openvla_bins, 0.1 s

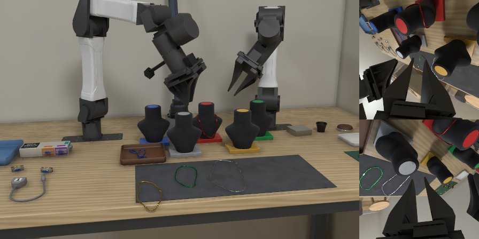R 21 -54 1053, 52 81 25, 49 -53 69, 20. L 162 -88 1129, -62 79 -2, 77 60 -21, 21. Camera 389, -2 -96 -27

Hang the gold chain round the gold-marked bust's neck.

121 136 111 129 135 141 69 136 128 126 104 147 133 69
